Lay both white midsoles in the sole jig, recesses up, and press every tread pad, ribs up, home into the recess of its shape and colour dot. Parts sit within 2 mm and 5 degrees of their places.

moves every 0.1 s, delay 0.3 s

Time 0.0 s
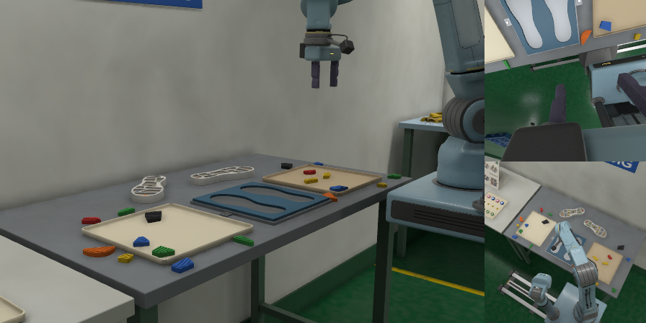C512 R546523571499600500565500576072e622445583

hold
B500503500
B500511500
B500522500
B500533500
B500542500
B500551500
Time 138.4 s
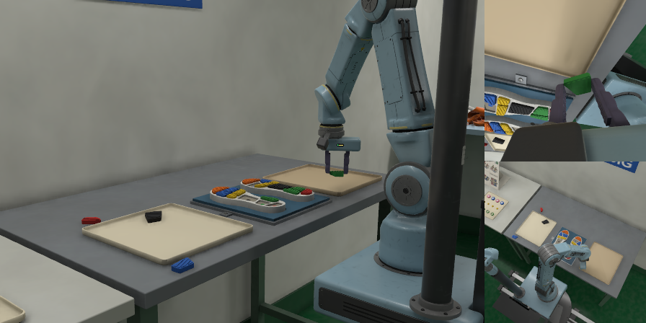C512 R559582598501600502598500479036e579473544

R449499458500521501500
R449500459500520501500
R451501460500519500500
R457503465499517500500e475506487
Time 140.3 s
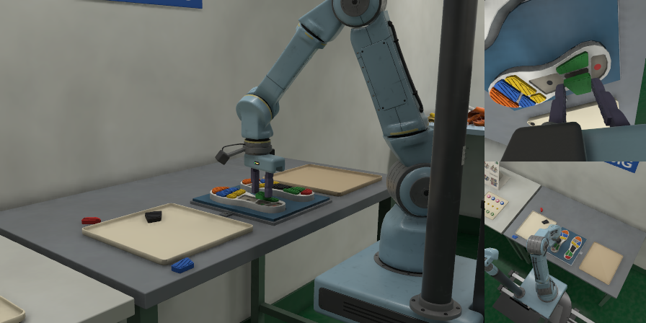C512 R510586558499600501563501422036e561477530

R500505500
R500505500
R500505500
R500504500
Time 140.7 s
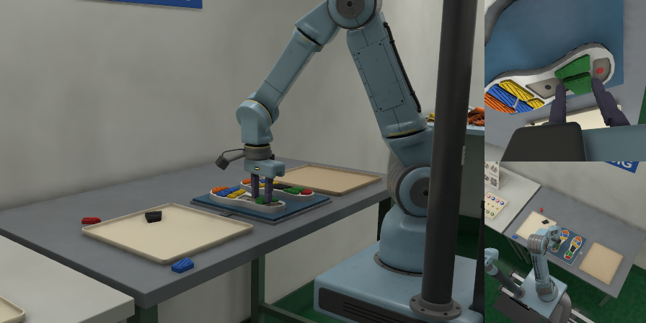C512 R510589558500600501563501422036e559478530

hold
hold
R499502501501500500515
R499500501501500500507
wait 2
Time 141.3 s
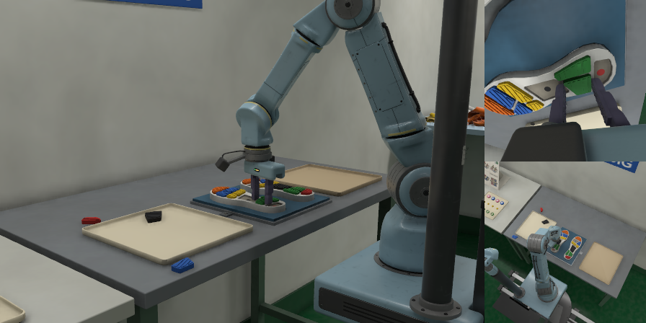C512 R510590558500600501563501422036e558478530

hold
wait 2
R496492499500499500500
R489485498500495500500
R473484493500488500500
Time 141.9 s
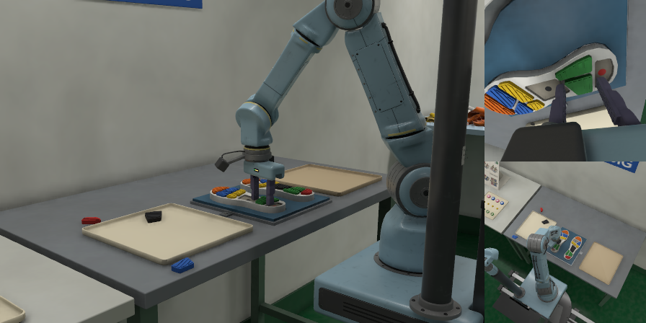C512 R510590558500600502563501422043e558478530

R455487489500481500500
R442492485500475500500
R436495483500472500500
R434498483500471500500
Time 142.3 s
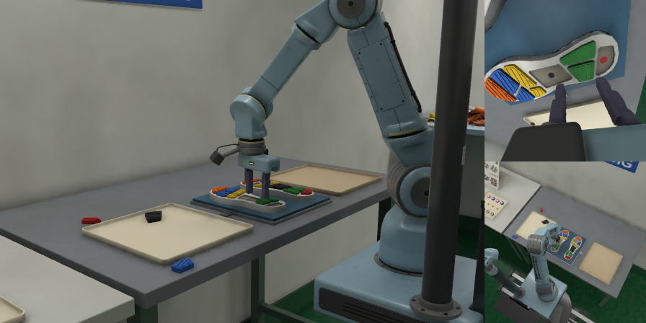C512 R504585557499600502569501428043e558478529

R434501483499470500500
R435504483499471500500
R438507484500473501500
R446511486500476501500
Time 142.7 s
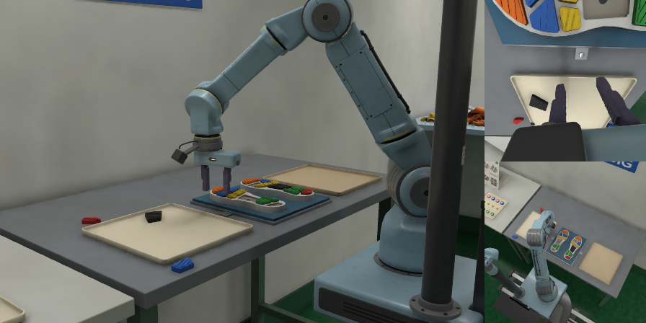C512 R478582550500600502592501461043e543486529

R458513489500481501500
R474514494500489501500
R489513497500495501500
R497508500
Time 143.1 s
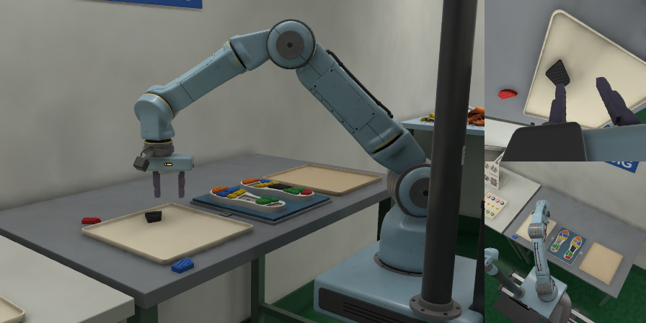C512 R452585543500600501600500500043e525500530

R500504500500500500500
hold
hold
hold
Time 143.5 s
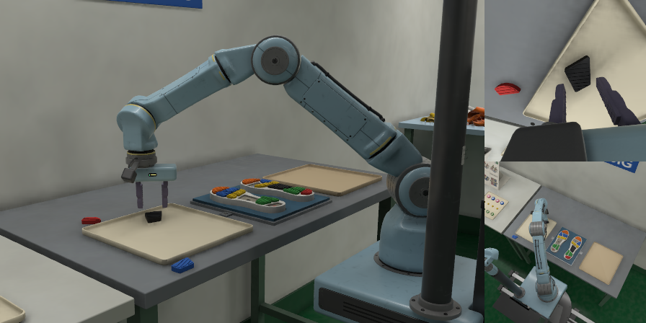C512 R444590541499600501599501512043e519506530

R500506500
R500511500
R500512500
R501508501500500500485
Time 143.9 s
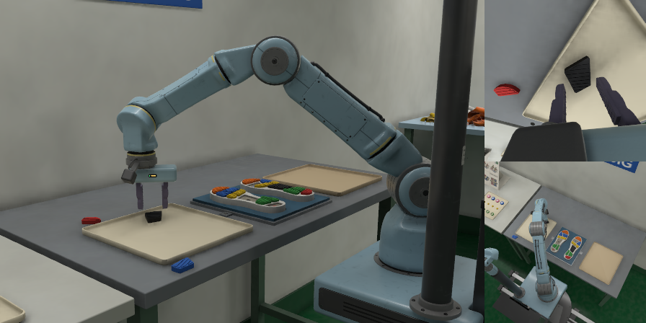C512 R445590541499600501599501511043e519506530

R502504501
hold
R501500500
hold
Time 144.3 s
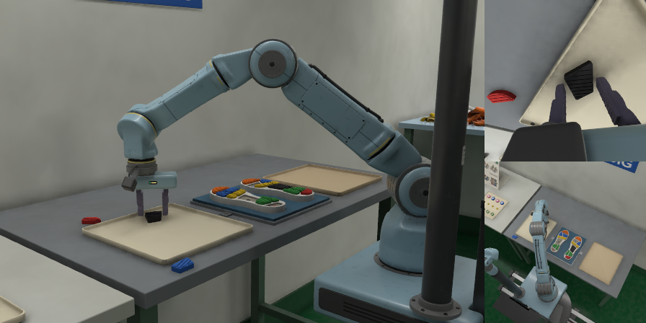C512 R445594541499600501599501511043e518508531

hold
hold
hold
hold
